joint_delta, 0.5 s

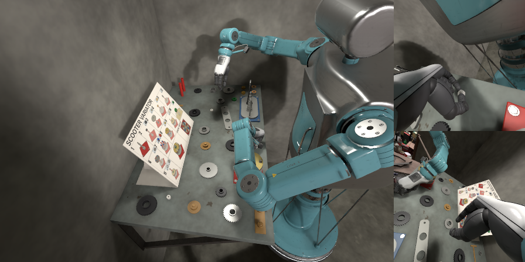R joints 68 60 -42 110 97 -80 -21, 459 -241 223, 0 0 -100, 42 91 0, 10, tips 15 29 125, 15 65 126, 6 43 74. L joints 66 17 -88 104 83 -61 -42, 291 -53 4, 0 0 -100, 54 84 0, 4, tips 17 -32 106, 18 -58 108, 6 -44 73. Torso joints 308. Base. Camera 373 621 757, 20 -70 -69, -98 -17 -12

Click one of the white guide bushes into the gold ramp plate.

R500500500500500500500501t500501500i500499500m500500500 L505501504507504495507496t501494498i502508497m500500496 B500500500
